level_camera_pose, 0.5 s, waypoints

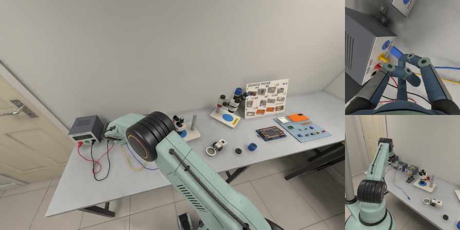R -316 676 443, -9 91 41, 19 42 -89, 10, tips 0 27 98, 5 2 145, -6 1 145. Base. Camera 1498, 0 70 71, 100 0 0
R421669361491591541519542411010t500500500i500500500m500500500 B500500500

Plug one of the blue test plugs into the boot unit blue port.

R419670361491591541519542411006i490499495m509500496
